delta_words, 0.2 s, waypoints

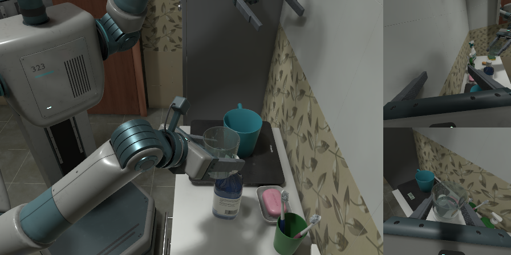R 80 514 493, 64 59 50, 64 -4 -77, 75. L 254 354 879, 43 32 -85, -90 17 -40, 128. Camera 786, 1 66 75, 100 -1 0

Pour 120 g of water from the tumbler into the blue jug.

R left 17 down 33 near 38 tipaway 3 cw 10 tipright 1 close 14 L right 0 tipaway 0
